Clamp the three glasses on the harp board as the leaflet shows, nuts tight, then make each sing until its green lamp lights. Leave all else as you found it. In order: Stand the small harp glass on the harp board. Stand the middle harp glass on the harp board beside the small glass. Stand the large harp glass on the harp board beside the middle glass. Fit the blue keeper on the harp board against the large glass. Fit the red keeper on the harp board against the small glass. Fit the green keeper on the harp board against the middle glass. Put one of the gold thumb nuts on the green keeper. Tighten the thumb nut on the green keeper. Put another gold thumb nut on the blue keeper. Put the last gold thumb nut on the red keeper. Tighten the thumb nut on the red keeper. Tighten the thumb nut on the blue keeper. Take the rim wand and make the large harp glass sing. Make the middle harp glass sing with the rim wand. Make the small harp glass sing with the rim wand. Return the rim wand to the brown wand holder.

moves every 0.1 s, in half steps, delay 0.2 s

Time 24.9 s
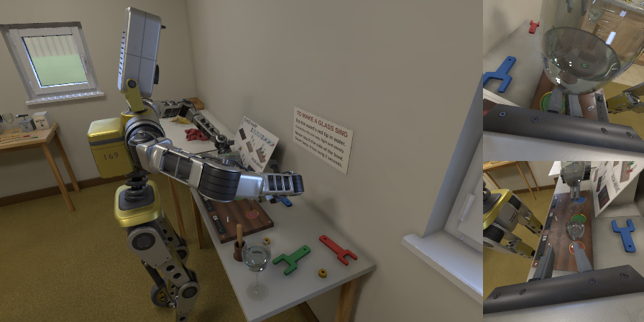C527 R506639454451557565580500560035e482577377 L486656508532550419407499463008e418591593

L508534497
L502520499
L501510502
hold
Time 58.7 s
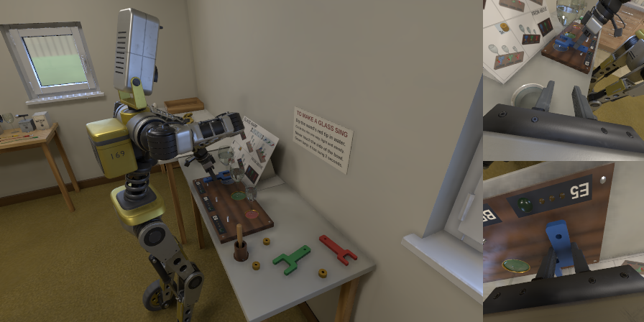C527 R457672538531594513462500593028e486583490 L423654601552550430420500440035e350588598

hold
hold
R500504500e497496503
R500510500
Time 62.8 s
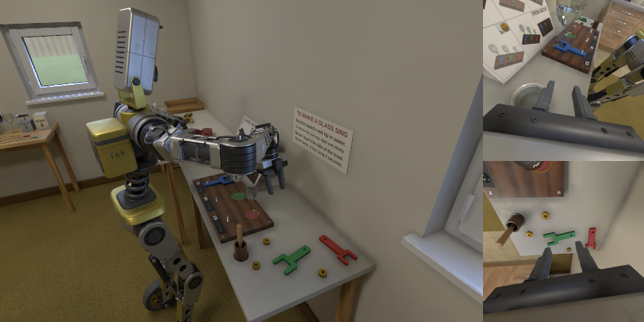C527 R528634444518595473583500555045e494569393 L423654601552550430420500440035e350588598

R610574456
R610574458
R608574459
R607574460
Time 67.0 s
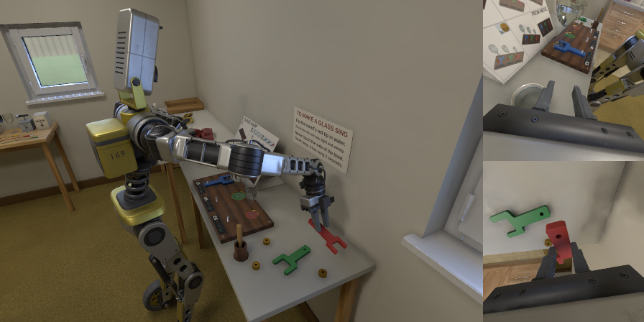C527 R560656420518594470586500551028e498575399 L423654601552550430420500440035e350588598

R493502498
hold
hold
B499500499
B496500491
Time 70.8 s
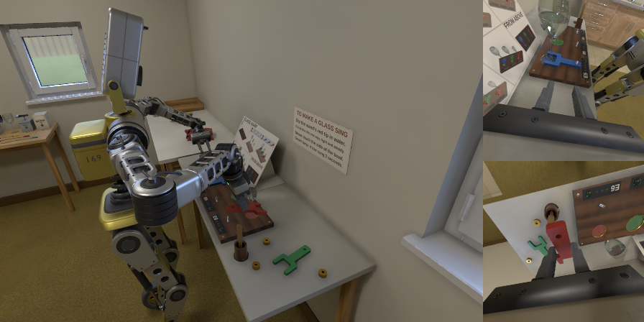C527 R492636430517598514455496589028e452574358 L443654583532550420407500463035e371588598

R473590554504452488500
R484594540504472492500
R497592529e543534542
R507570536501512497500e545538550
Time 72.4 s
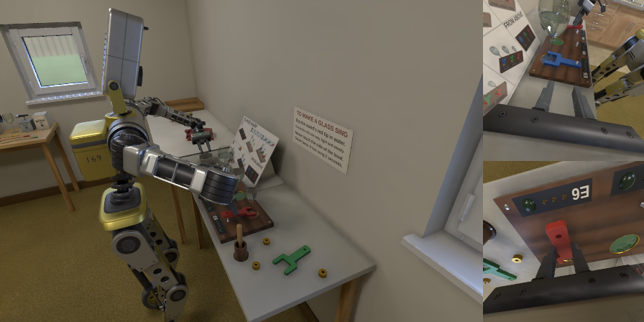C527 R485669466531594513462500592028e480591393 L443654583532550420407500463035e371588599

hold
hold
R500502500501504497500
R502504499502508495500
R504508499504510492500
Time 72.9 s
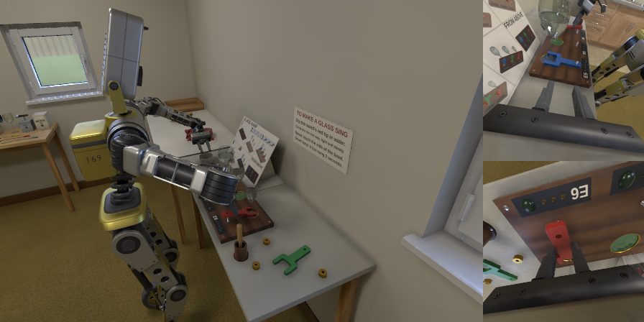C527 R485669466531594512463500593028e480591393 L443654583532550420407500463035e371588598

R504510499504510492500
R502512499502506495500
R500512500
R500508500
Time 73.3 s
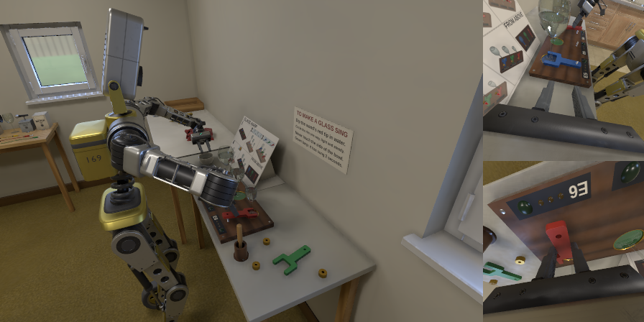C527 R485671466536592512469500595028e480593393 L443654583532550420407500463035e371588598

hold
hold
hold
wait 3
R503500501500502500500
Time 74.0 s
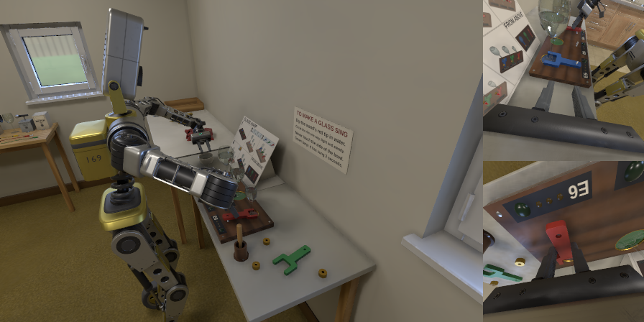C527 R485672466537592512470500595028e479594394 L443654583532550420407500463035e371588599

hold
R500500500
hold
R500504500
R500508500
R500514500
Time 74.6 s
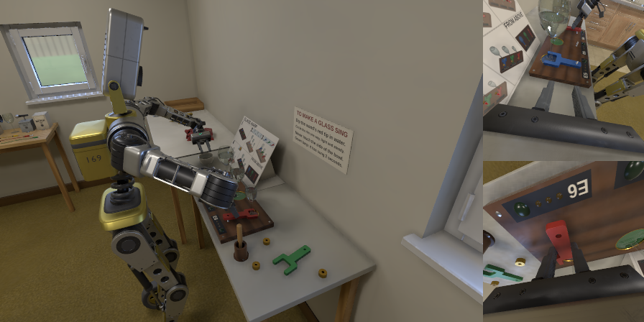C527 R486672466537592512470500596028e479594394 L443654583532550420407500463035e371588599

R500520500
R500522500
R500518500
R500512500
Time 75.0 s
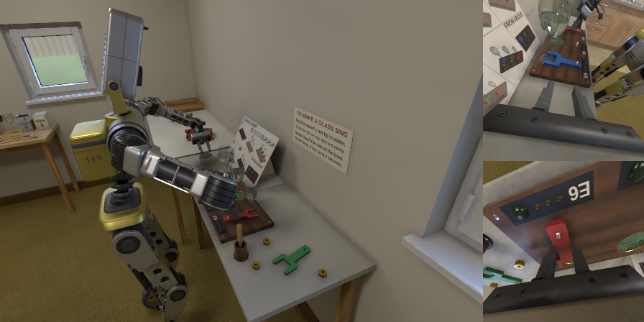C527 R486675466537592512470499595028e479596394 L443654583532550420407500463035e371588599

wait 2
R500508500
R500504500
R500498500
R500494500
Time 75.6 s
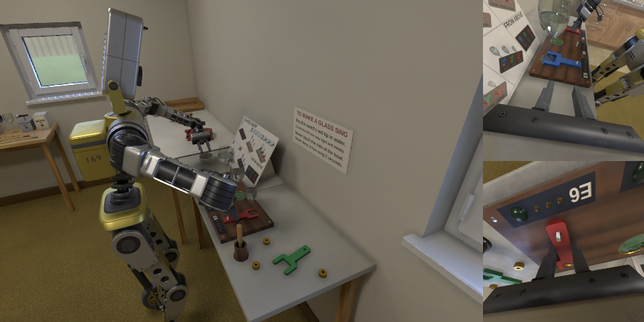C527 R486676466538592512470500595028e479597395 L443654583532550420407500463035e371588598

R500492500500496500500
R499496503500492500500
R499500503500492500500e503490501
R501500502500494500500
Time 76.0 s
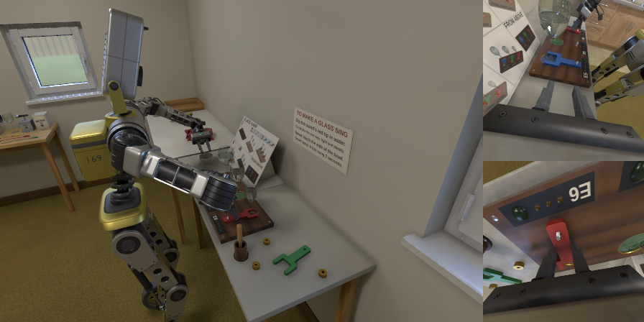C527 R486675466537592512469500595028e479596394 L443654583532550420407500463035e371588599

R501504502500496500500
R500508500
hold
R500502500
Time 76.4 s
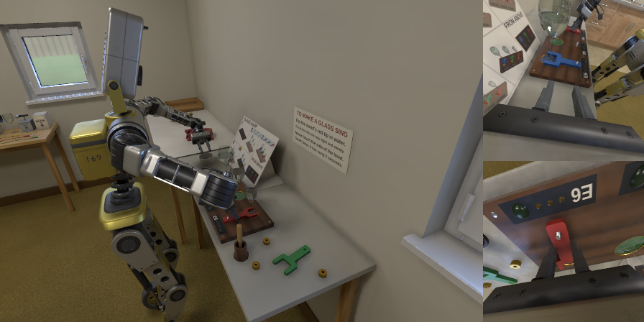C527 R485675466536592514465500594028e479595394 L443654583532550420407500463035e371588598

hold
hold
R500502500500500500512
hold
hold
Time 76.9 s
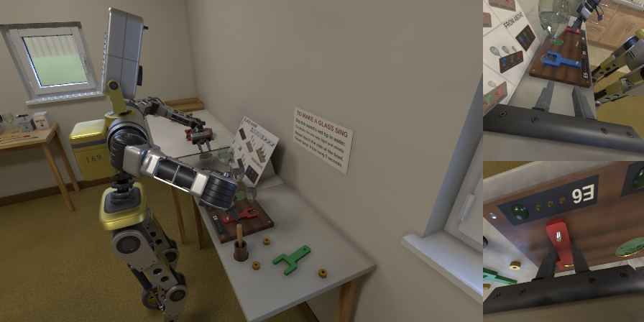C527 R485676466536592514465500594028e479595394 L443654583532550420407500463035e371588598

hold
R500492500
R500478500
R500454500
R500426500
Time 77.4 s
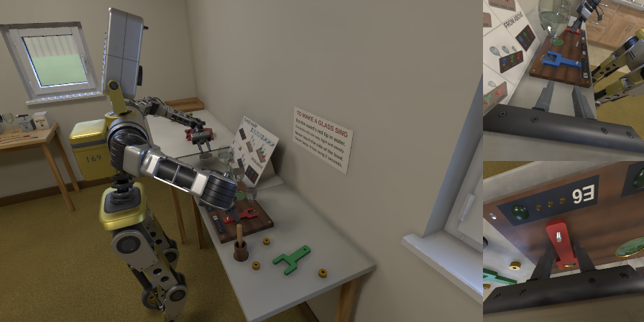C527 R485676466536592514465500594040e479595394 L443654583532550420407500463035e371588598

R501398502500500500505e504446482
R503376501e503434484
R509368495501506502500e497432480
R520370484504514505500e489438468
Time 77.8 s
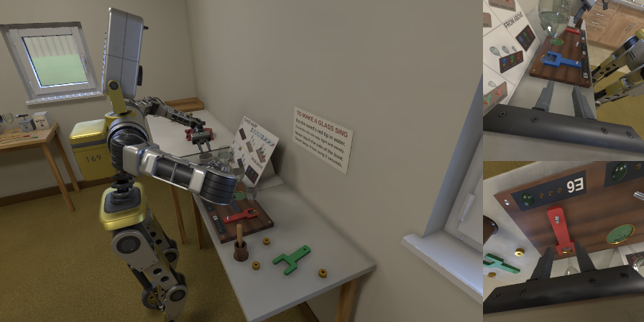C527 R485661466536592514465499594044e480588391 L443654583532550420407500463035e371588598

R535394473510532509500e478452461
R548432463516552515500e475472460
R558466456519566519500
R567486450519572519500
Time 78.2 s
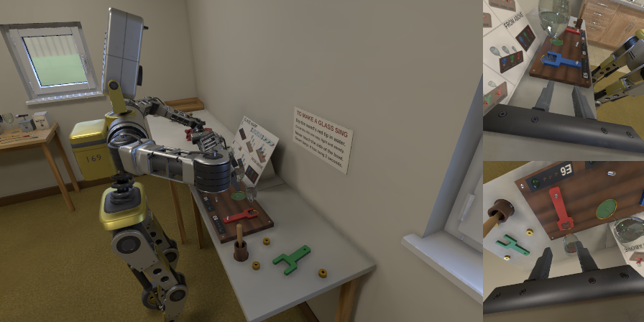C527 R489634463535593513476495597045e477575384 L443654583532550420407500463035e371588598

R572496446519572517500
R575500443517572517500
R576500441515572518500
R577502443514572516500
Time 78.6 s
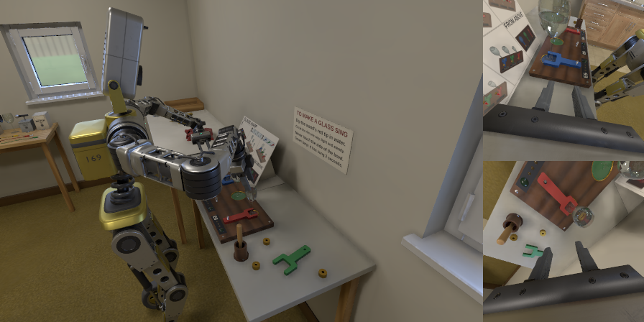C527 R503630453528595511527481594045e472574377 L443654583532550420407500463035e371588598

R575502443514572514500e497498499
R575502443512572515500e505496507
R575500443509572514500e508498510
R575502443507572514500e513498519
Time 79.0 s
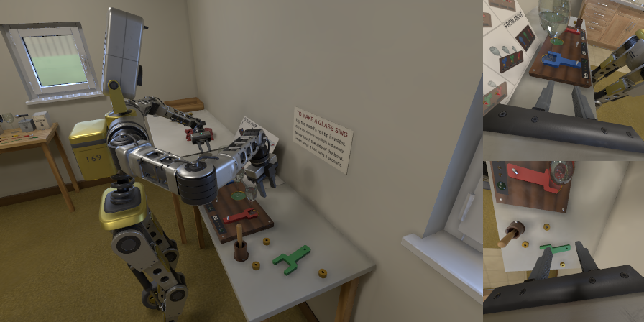C527 R519630441521597508574479564045e470575374 L443654583532550420407500463035e371588598

R570506447507574512500
R562516452507574512500
R552532460504574511500
R541546466502574512500
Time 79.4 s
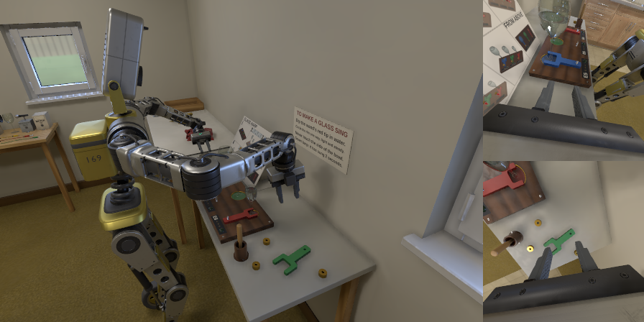C527 R535630429514599505598486515045e473575378 L443654583532550420407500463035e371588599

R528558477502574512500
R516572486500574511500
R507590491499572509500
R502608495498566507500e515540535
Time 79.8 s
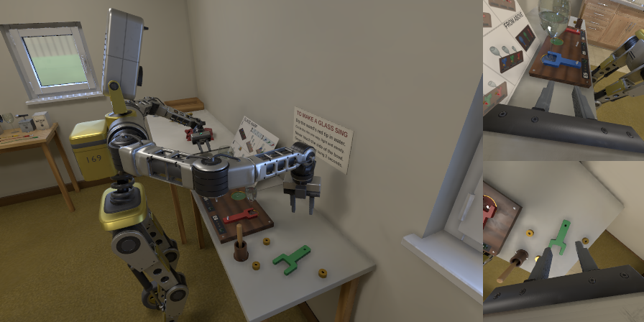C527 R544639422506600503592496460045e478579385 L443654583532550420407500463035e371588599

R499612498498552505500
R498606501499528503500
R498584501498510501500
R500552500500502500500
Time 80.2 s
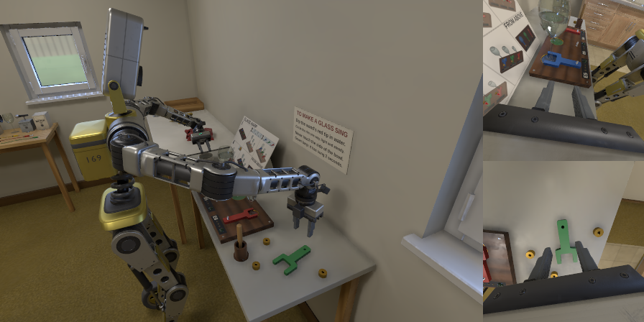C527 R545661420500600500564500423045e480587393 L443654583532550420407500463035e371588599

R500524500
R500512500
R500506500
hold
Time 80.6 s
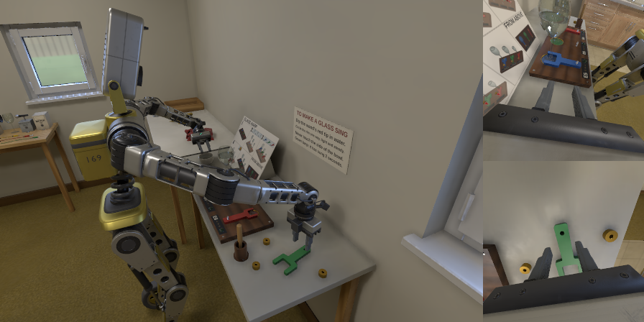C527 R544674420500600500560500420045e481594397 L443654583532550420407500463035e371588598

hold
R500500500
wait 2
R502510499
R503520501500502500500
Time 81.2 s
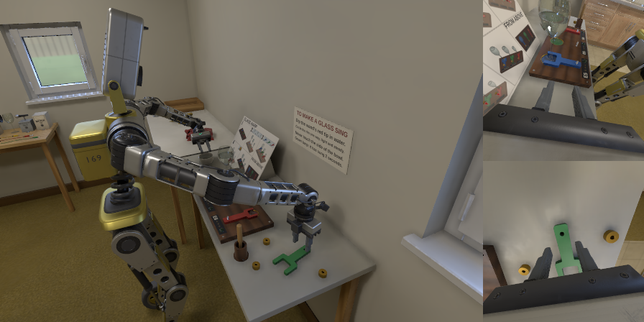C527 R545675420500600500560500420045e481594398 L443654583532550420407500463035e371588598

R504534501
R504542501499502498500
R502540499
R502526499
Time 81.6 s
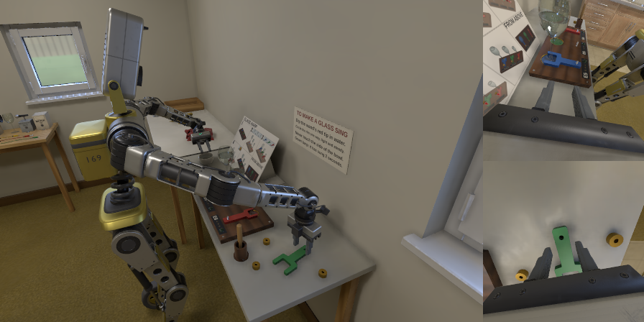C527 R545680420500600500559500419045e481597401 L443654583532550420407500463035e371588598

R500512500
hold
hold
R501500497500500500473
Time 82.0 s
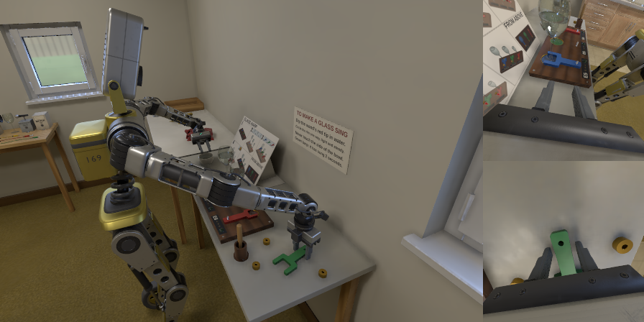C527 R545685421500600500559500419045e481601405 L443654583532550420407500463035e371588598

hold
hold
hold
hold
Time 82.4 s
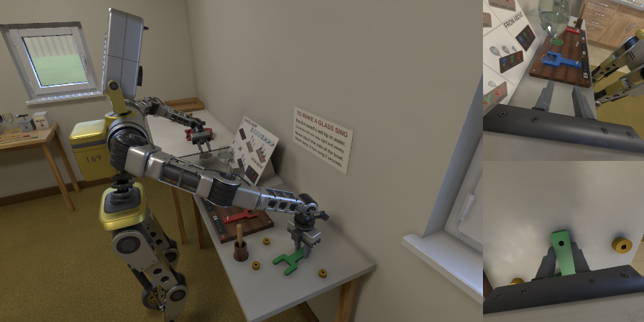C527 R545685420500600500559500419029e481601405 L443654583532550420407500463035e371588598

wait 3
R500486500
R496470501
R487446505500496500500e498458452
R469428507501488502500
R443424512501468502500
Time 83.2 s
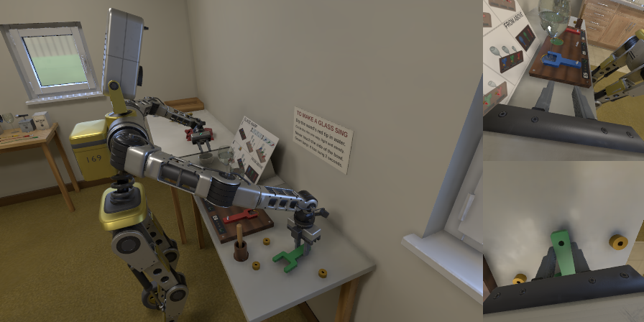C527 R545680420501600500559499419029e481599402 L443654583532550420407500463035e371588598

R421430516499448503500
R415438518499434503500
R418442519501428502500
R418444519501426502500
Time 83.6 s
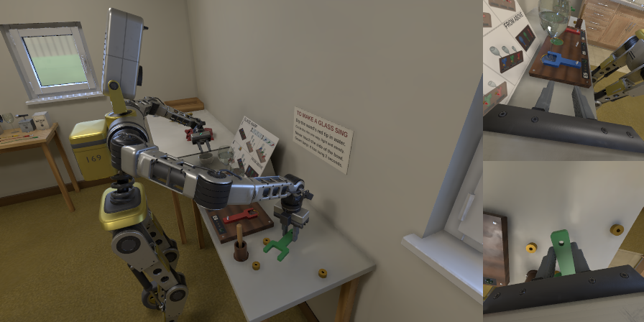C527 R532665423500600499579499439029e477588386 L443654583532550420407500463035e371588598

R418442519501424504500e472470459
R418444521501424504500
R420450525501424502500
R420458531501424502500
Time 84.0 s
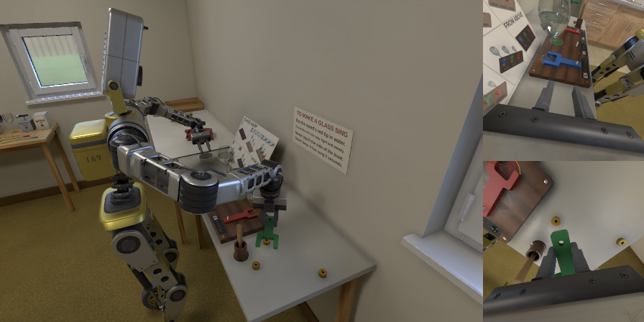C527 R515653427500600500599500488029e470582374 L443654583532550420407500463035e371588598

R421464535499424503500
R422472543499426503500
R421482547501426502500
R420492554501426504500e519492519
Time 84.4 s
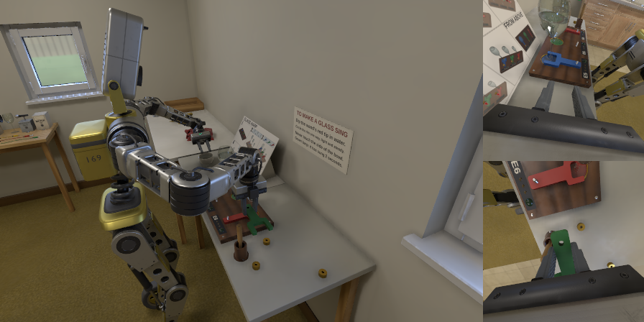C527 R498644434500600499591501542029e466579370 L443654583532550420407500463035e371588598

R419496559501426504500
R420498563501426502500
R422500562503426501500
R422500560503426501500
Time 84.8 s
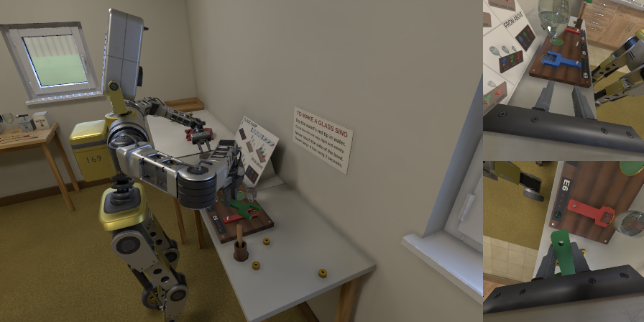C527 R480642445498600499555502584029e470578374 L443654583532550420407500463035e371588599

R422500562501426502500
R424504566501426502500
R430508572503430503500
R439520590503442503500e537512621
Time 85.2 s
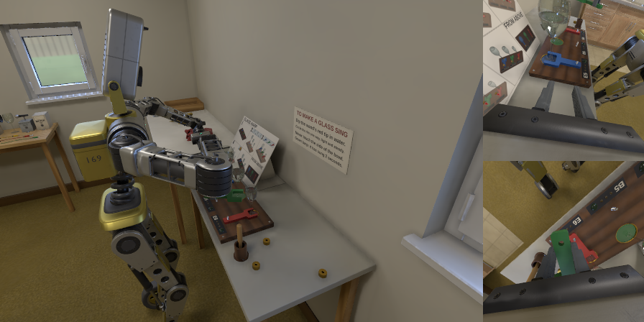C527 R464642459498600499502501600029e478579387 L443654583532550420407500463035e371588599

R450534609501456502500
R466546618500476500500
R481556613
R498572584
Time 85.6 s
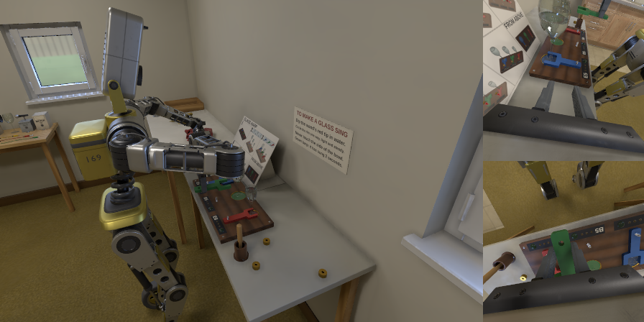C527 R452648479497600498464501593029e486583412 L443654583532550420407500463035e371588598

R509584550
R528578526
R545558520502500499500e495520504
R554534519e499504503
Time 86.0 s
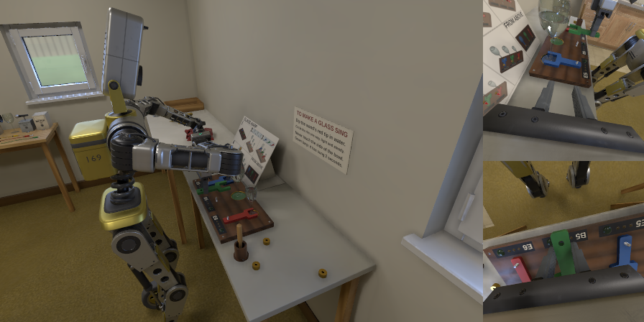C527 R451663495497600498462500593029e484593432 L443654583532550420407500463035e371588598

R556516520
R544506516
R529502511
R517500507
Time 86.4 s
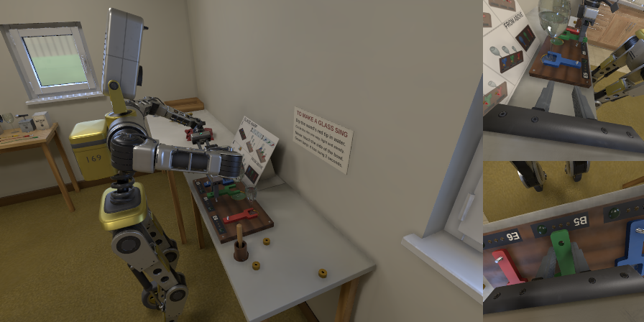C527 R462670499497600499462500593029e484595433 L443654583532550420407500463035e371588598

R510498505
hold
R503500501
hold
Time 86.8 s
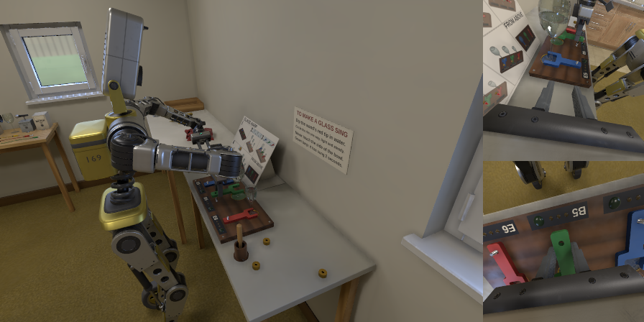C527 R466670500497600499462500593029e484595433 L443654583532550420407500463035e371588598

hold
hold
R502504499
R503510501
R503514501
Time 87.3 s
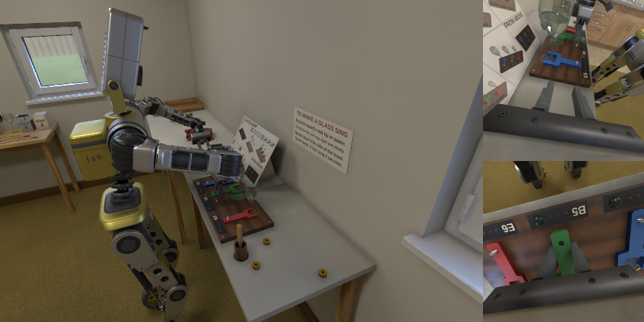C527 R466670500497600499462500593029e484595433 L443654583532550420407500463035e371588598

R502514499
R502512499
R502510499
R500508500
